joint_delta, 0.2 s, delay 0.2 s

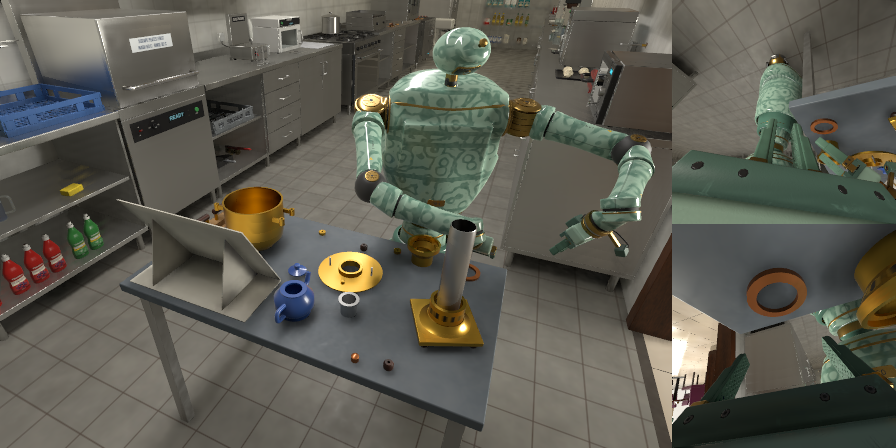R joints 78 4 -92 72 143 -93 116, 367 90 88, -64 33 -70, -46 -89 0, 102. L joints 90 59 -91 93 148 -113 103, 433 299 147, -43 -27 -86, 54 -84 -1, 21. Torso joints 259. Base. Camera 1390 -265 788, -85 -6 -52, -7 100 0

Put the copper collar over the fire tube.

R404594534547426668485500 L500500500499500500499500 B500500500
